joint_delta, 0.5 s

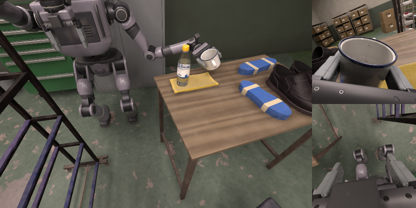R joints 118 -4 -89 69 -63 98 -104, 399 60 1005, 0 0 -100, 0 -100 0, 94. L joints -3 25 71 86 88 -61 83, 343 697 831, 98 19 -3, 15 -85 -50, 83. Torso joints 245. Camera 1018 329 1238, -70 6 -71, 13 99 -5

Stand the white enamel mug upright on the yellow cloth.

L513465462540446532732490
